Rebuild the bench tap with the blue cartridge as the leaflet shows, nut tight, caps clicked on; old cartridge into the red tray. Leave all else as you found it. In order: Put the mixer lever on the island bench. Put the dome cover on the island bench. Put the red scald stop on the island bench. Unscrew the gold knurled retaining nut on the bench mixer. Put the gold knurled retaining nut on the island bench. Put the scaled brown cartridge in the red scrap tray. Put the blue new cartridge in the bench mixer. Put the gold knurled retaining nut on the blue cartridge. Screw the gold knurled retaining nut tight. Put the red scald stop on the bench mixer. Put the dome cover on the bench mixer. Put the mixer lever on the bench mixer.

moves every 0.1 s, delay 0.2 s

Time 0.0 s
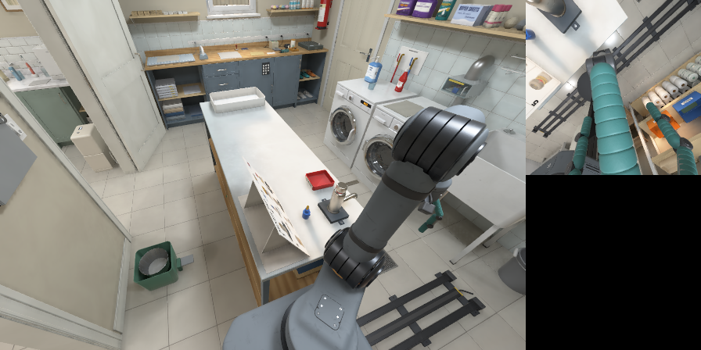C543 R605641348499600500593501536128e563546313

hold
B500497500
B500490500
B500481500
B500472500
B500462500
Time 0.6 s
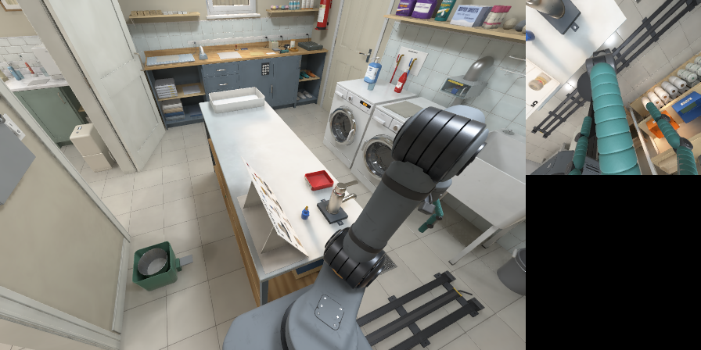C543 R606641348500600500593500536128e563546313

B500455500
B500448499
B500443499
B500438500
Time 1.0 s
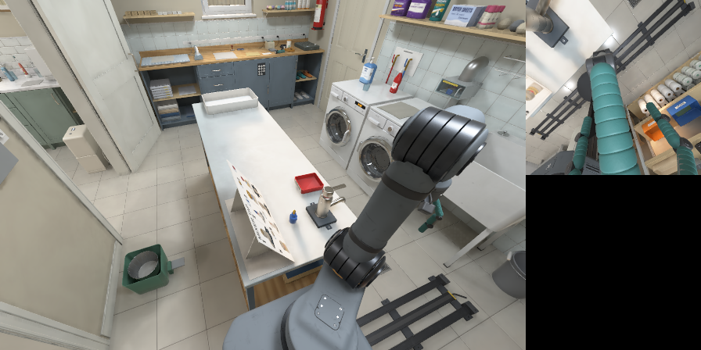C543 R605641348500600500593500536128e561546312

B500435500
B500433500
B500433499
B500434499
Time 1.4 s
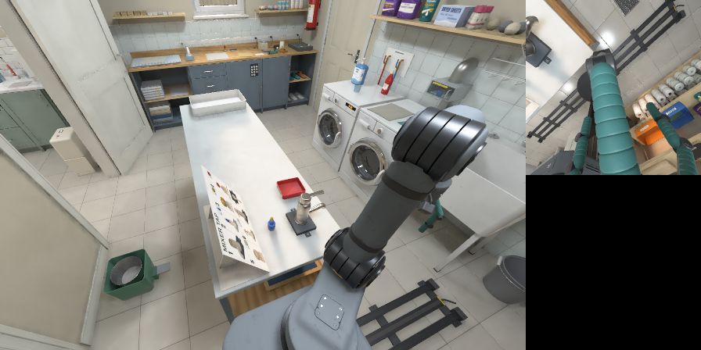C543 R605641348500600500593501536128e560546312

B500436500
B500439500
B500445500
B500452500
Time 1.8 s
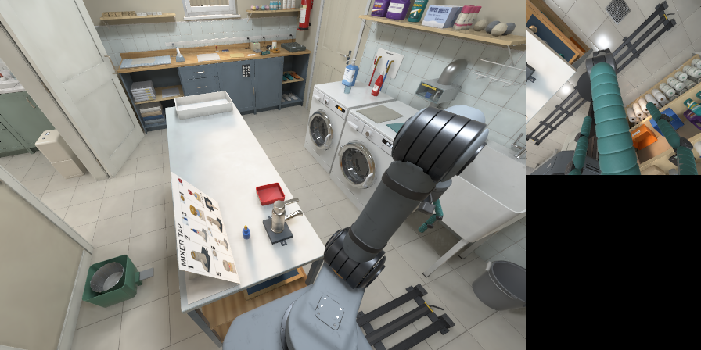C543 R605641348499600500593501536128e560546312

B500458500
B500466499
B500475499
B500485500
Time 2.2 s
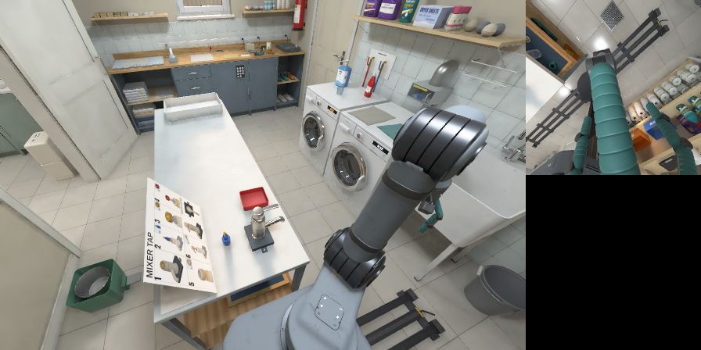C543 R605641348499600500593501536128e561546313

B500494500
hold
hold
hold
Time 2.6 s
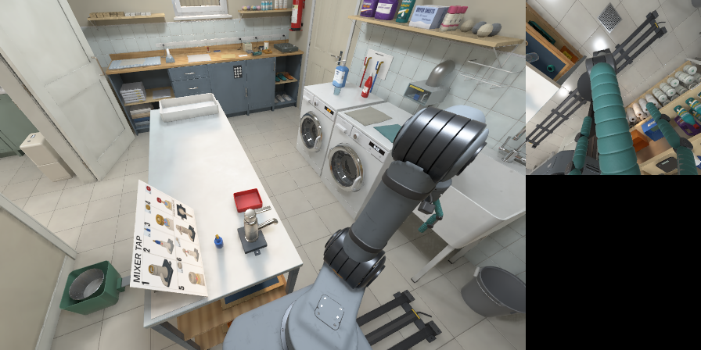C543 R605641348499600499593501536128e563546313

hold
R491501505500490500460
R480502510500481500460
R468503516500478500460
